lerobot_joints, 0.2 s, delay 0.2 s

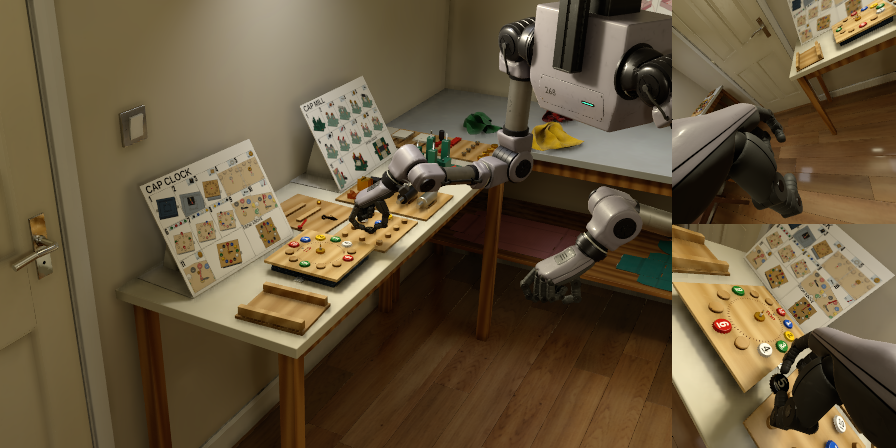R joints -8 3 107 -20 -70 40, 420 -344 65, 0 0 -100, 80 -60 0, 13, tips 15 26 109, 22 63 110, 5 45 62, -12 43 56, -28 41 51. L joints -9 39 127 45 -73 -7, 420 330 173, 0 0 -100, -87 50 0, 28, tips 16 -17 109, 24 -76 110, 5 -43 74, -11 -40 65, -27 -38 59. Torso joints 619. Base. Camera 1546 1363 1037, -47 -78 -42, -86 51 0
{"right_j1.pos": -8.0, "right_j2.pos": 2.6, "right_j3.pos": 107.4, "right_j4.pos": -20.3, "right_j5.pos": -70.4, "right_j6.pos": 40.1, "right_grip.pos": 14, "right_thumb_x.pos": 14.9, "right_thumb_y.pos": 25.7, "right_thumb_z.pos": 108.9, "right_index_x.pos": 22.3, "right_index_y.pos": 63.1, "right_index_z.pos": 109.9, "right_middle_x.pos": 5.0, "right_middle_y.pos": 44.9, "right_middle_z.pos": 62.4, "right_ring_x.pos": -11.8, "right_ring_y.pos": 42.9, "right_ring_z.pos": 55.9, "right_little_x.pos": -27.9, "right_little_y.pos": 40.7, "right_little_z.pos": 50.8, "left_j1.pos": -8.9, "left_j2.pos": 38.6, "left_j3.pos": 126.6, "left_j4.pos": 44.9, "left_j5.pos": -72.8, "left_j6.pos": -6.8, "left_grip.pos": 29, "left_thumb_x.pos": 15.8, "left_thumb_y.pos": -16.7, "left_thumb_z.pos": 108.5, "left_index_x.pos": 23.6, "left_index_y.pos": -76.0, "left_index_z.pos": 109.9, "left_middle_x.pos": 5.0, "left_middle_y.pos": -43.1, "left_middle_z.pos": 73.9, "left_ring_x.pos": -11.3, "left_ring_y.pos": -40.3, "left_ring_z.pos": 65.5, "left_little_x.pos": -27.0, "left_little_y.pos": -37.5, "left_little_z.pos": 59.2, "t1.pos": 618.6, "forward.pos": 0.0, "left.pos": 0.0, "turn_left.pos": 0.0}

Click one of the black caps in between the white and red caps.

{"right_j1.pos": 3.6, "right_j2.pos": -2.6, "right_j3.pos": 92.7, "right_j4.pos": -23.3, "right_j5.pos": -65.2, "right_j6.pos": 35.6, "right_grip.pos": 0, "right_thumb_x.pos": 16.1, "right_thumb_y.pos": 34.7, "right_thumb_z.pos": 105.6, "right_index_x.pos": 21.4, "right_index_y.pos": 54.3, "right_index_z.pos": 105.8, "right_middle_x.pos": 5.0, "right_middle_y.pos": 44.9, "right_middle_z.pos": 62.3, "right_ring_x.pos": -11.6, "right_ring_y.pos": 42.5, "right_ring_z.pos": 56.2, "right_little_x.pos": -27.5, "right_little_y.pos": 40.0, "right_little_z.pos": 51.5, "left_j1.pos": -9.0, "left_j2.pos": 38.7, "left_j3.pos": 126.6, "left_j4.pos": 45.1, "left_j5.pos": -72.7, "left_j6.pos": -6.7, "left_grip.pos": 29, "left_thumb_x.pos": 15.9, "left_thumb_y.pos": -17.5, "left_thumb_z.pos": 108.4, "left_index_x.pos": 24.1, "left_index_y.pos": -76.0, "left_index_z.pos": 109.9, "left_middle_x.pos": 5.0, "left_middle_y.pos": -43.1, "left_middle_z.pos": 74.0, "left_ring_x.pos": -11.5, "left_ring_y.pos": -40.3, "left_ring_z.pos": 65.6, "left_little_x.pos": -27.3, "left_little_y.pos": -37.7, "left_little_z.pos": 59.1, "t1.pos": 618.7, "forward.pos": -0.1, "left.pos": 0.0, "turn_left.pos": 0.0}
